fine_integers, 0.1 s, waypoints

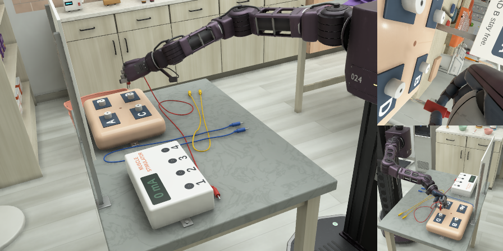R 572 -579 131, 22 -86 -47, 97 25 -1, 3, tips 16 28 90, 15 47 92, 5 38 52, -9 37 47, -18 35 43. Base. Camera 879 560 582, -36 -79 -49, -89 46 -9
57244,-57911,13052,13190,17114,-8027,250,1589,2753,8978,1539,4687,9214,530,3840,5209,-870,3665,4667,-1818,3474,4270,0,0,0

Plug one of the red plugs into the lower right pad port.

57336,-57733,11052,12999,16960,-8248,0,1632,3382,8690,1659,4113,8926,532,3747,5297,-881,3687,4628,-1762,3394,4340,-14,9,-1
